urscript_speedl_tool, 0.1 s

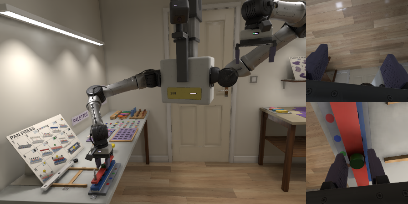R -280 472 800, 0 100 0, -100 0 9, 37. L 365 -14 631, 0 100 0, -90 0 44, 94. Base. Camera 1333, -1 19 98, 100 5 0

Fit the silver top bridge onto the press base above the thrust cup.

speedl(in_tool([0.000, 0.000, -0.060, 0.00, 0.00, 0.00]), a=5) # right
rq_move(154) # right
speedl(in_tool([0.000, 0.000, 0.000, 0.00, 0.00, 0.00]), a=5) # left
rq_move(0) # left
set_base([0.000, 0.000, 0.00])
